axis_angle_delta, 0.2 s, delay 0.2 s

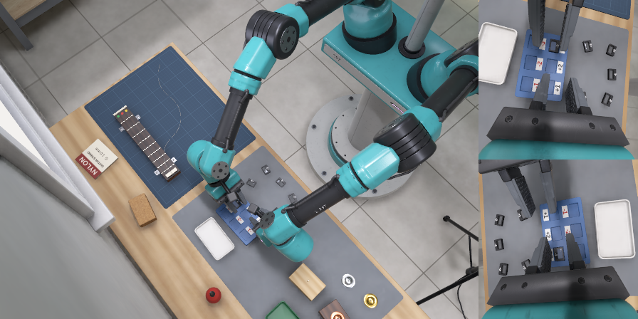R 774 -1 64, 2 66 -75, 100 -2 0, 28. L 756 78 58, -2 -69 -72, -100 3 0, 30. Camera 1003 344 1482, -22 -29 -93, -73 68 -4

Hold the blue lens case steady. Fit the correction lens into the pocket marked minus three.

right position: -0.1 -0.1 -0.4; rotation: 0.25 -0.12 -0.96 0.1
left position: -0.2 0.1 -0.3; rotation: -0.07 -0.59 0.81 0.1
